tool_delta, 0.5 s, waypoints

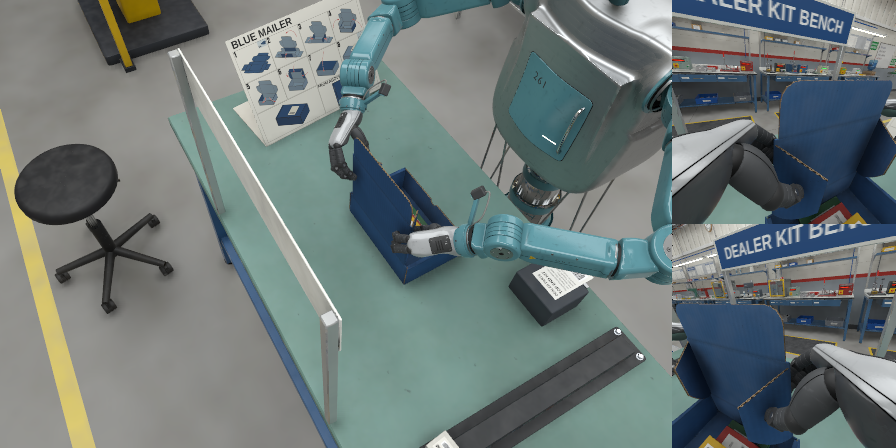R 57 951 795, 42 71 -57, -80 0 -59, 30, tips 15 24 124, 21 68 125, 4 69 125. L 156 952 622, -28 71 65, 91 0 41, 30, tips 15 -23 124, 21 -68 125, 4 -67 126. Base. Camera 1135, 0 83 56, 100 0 0

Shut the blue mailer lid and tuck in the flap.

R505503506500500500495t501499500i500498500m500490500 L505498506500500500491t501500500i500510500m500507499 B500500500
